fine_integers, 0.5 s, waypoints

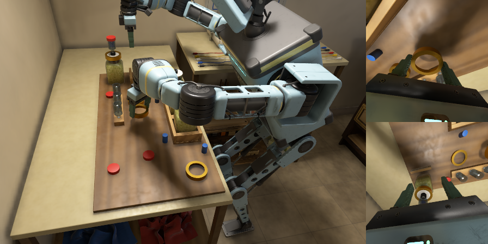R 546 -343 234, 1 0 -100, 1 100 0, 70. L 545 -39 70, 12 -13 -98, 77 64 1, 74. Base. Camera 595 833 735, -20 -74 -64, -97 22 5
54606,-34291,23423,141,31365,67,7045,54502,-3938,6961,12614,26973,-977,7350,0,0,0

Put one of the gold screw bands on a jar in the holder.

54585,-34285,23434,141,31364,65,7045,50410,-4083,17440,12632,26993,-966,6070,-6,6,0
